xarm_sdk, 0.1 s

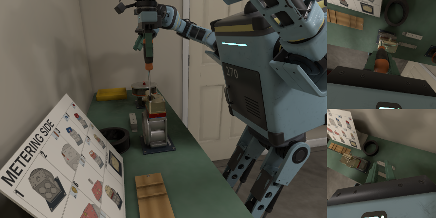R 466 -282 1213, 54 35 -76, 54 -84 0, 20. L 458 21 1214, 0 -1 -100, 1 -100 1, 29. Base. Camera 556 735 1276, -19 -92 -35, -98 21 -3
right.set_servo_cartesian([466.2, -281.8, 1212.6, -179.9, -40.1, 32.5])
right.set_gripper_position(151)
left.set_servo_cartesian([458.4, 21.0, 1213.5, 179.6, -0.2, 0.4])
left.set_gripper_position(223)
base.move(0.0, 0.0, 0.0)

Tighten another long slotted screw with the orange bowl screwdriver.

right.set_servo_cartesian([466.2, -281.7, 1212.5, -179.9, -40.1, 32.5])
left.set_servo_cartesian([458.7, 23.4, 1211.1, 179.6, -0.2, 0.4])
left.set_gripper_position(86)
base.move(0.1, 0.1, 0.0)
